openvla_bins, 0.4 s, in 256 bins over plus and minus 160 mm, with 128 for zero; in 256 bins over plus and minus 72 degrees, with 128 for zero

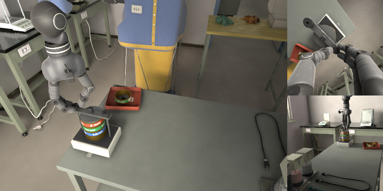R -217 25 620, 1 77 63, -89 29 -34, 12, tips 0 -17 176, 15 16 178, -15 18 178. Base. Camera 580, -1 -77 -63

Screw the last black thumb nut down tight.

128 130 126 129 191 179 0 128 130 127 128 125 127 128 126 127 128 128 128
